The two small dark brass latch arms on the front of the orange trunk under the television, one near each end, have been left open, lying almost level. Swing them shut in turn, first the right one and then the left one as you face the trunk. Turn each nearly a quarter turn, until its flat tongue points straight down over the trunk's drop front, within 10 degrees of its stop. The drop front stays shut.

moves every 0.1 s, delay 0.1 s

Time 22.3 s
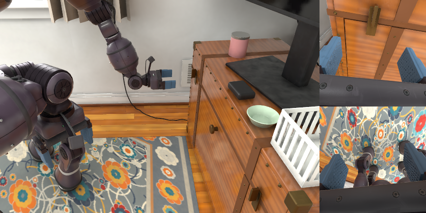C536 R441614355499600500431500427094e392564284 L513653515599500512512502401094e435573512

hold
hold
hold
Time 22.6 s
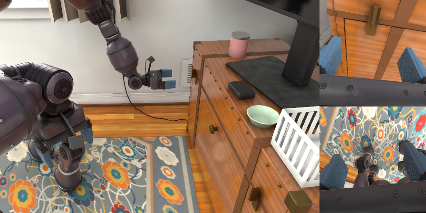C536 R441614355499600500431500427094e392564284 L513653515599500512512502401094e435573512

done
